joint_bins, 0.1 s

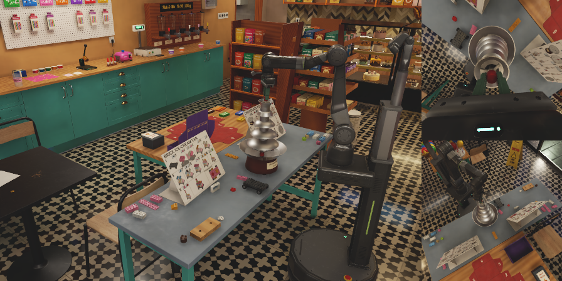R joints -1 19 71 0 89 156, 517 -56 476, 1 0 -100, 43 -90 0, 23. Torso joints 531. Base. Camera 239 1969 1093, 27 -87 -41, -96 -29 0

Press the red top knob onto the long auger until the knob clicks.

128 128 128 128 128 128 96 128 128 128 128
